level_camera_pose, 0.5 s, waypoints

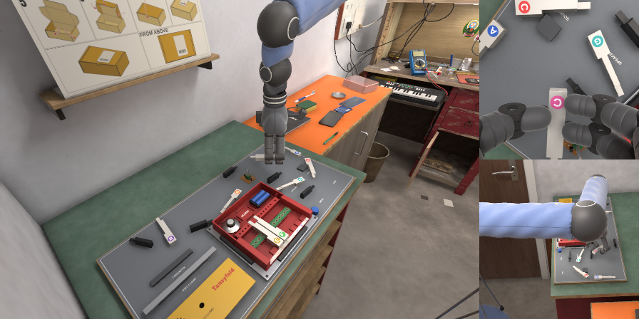R 86 443 593, 3 100 3, -8 3 -100, 11, tips 0 -19 159, 15 14 161, -15 14 161. Camera 524, -3 60 80, 100 4 0
R521611398503600503492503400011t500500500i500500500m500500500

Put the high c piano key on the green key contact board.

R528611365512599502448508415000t500504499i500498499m500497499
